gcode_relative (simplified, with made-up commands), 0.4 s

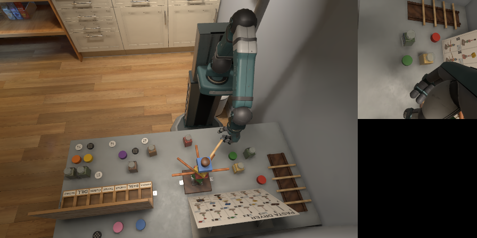R 452 -55 260, -41 -44 -80, 54 59 -60, 19, tips 15 30 124, 21 64 125, 4 64 125. Base. Camera 849 -337 1115, -51 8 -86, 10 99 3

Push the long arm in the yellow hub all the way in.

G91 G1 X12.2 Y-11.4 Z0.9 A0.0 B0.0 C0.0 S19.8
M100 (base) -0.2 0.0 0.1
